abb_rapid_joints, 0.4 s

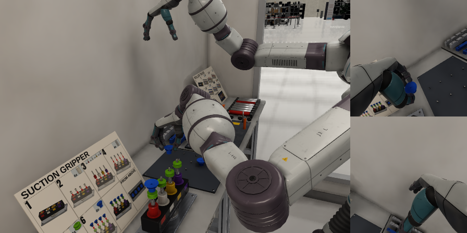R joints 97 11 -34 76 33 -111 31, 836 -53 582, 0 0 -100, 100 0 0, 119, tips 21 -14 152, 30 130 154, 6 130 155. L joints 66 49 -57 115 38 -80 56, 698 188 176, 4 0 -100, -100 0 -4, 33, tips 21 -32 153, 34 -87 155, 9 -83 153. Torso joints 543. Base. Camera 262 1032 670, 40 -84 -36, -91 -42 -4
T_ROB_R: MoveAbsJ [96.8,10.6,-34.2,75.7,33.2,-110.6,31.4], vmax, fine, tool0;
T_ROB_R: g_MoveTo 119.0;
T_ROB_R: Set_thumb [21.3,-13.6,151.9];
T_ROB_R: Set_index [29.9,129.6,153.6];
T_ROB_R: Set_middle [5.7,130.2,154.5];
T_ROB_L: MoveAbsJ [66.0,48.9,-57.1,114.5,37.8,-80.0,55.6], vmax, fine, tool0;
T_ROB_L: g_MoveTo 32.5;
T_ROB_L: Set_thumb [21.3,-31.8,152.8];
T_ROB_L: Set_index [33.7,-86.6,154.6];
T_ROB_L: Set_middle [8.7,-82.8,153.3];
Set_torso [542.7];
Set_base [0.0,0.0,0.0];

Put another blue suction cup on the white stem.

T_ROB_L: MoveAbsJ [64.2,61.0,-52.5,119.0,45.9,-75.8,51.4], vmax, fine, tool0;
T_ROB_L: g_MoveTo 17.4;
T_ROB_L: Set_thumb [22.4,-37.9,151.3];
T_ROB_L: Set_index [33.1,-81.4,153.3];
T_ROB_L: Set_middle [8.7,-81.4,152.8];
